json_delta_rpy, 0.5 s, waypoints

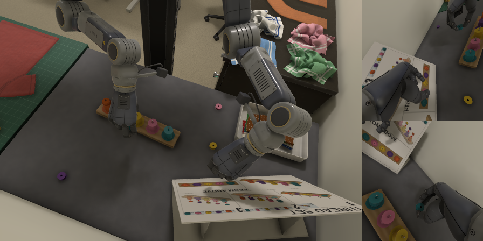R 516 31 112, 3 0 -100, 99 12 3, 17, tips 15 27 125, 24 58 126, 6 60 126, -10 41 58, -21 41 52. L 599 307 147, -11 2 -99, -64 76 8, 14, tips 15 -26 125, 15 -67 125, 6 -43 74, -10 -40 66, -21 -39 59. Base. Camera 819 173 740, -50 1 -87, -14 99 9

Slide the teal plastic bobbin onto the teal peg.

{"right": {"position": {"x": -19.5, "y": 68.0, "z": 0.0}, "rotation": {"roll": 0.4, "pitch": -0.1, "yaw": -1.1}, "grip": 0.03, "thumb": {"thumb_x": 0.9, "thumb_y": 9.4, "thumb_z": -1.9}, "index": {"index_x": -0.9, "index_y": -4.4, "index_z": -1.3}, "middle": {"middle_x": -0.1, "middle_y": -3.9, "middle_z": -1.5}, "ring": {"ring_x": -0.2, "ring_y": 0.2, "ring_z": -0.4}, "little": {"little_x": 0.9, "little_y": -0.8, "little_z": 0.9}}, "left": {"position": {"x": -0.1, "y": -0.3, "z": 0.1}, "rotation": {"roll": 0.0, "pitch": -0.2, "yaw": -0.5}, "grip": 0.15, "thumb": {"thumb_x": -0.1, "thumb_y": -0.1, "thumb_z": 0.0}, "index": {"index_x": -0.2, "index_y": 0.0, "index_z": 0.0}, "middle": {"middle_x": -0.4, "middle_y": -0.3, "middle_z": -0.8}, "ring": {"ring_x": 0.0, "ring_y": 0.0, "ring_z": 0.1}, "little": {"little_x": 0.5, "little_y": -0.1, "little_z": 0.1}}, "base": {"forward": -0.1, "left": 0.0, "turn_left": 0.0}}
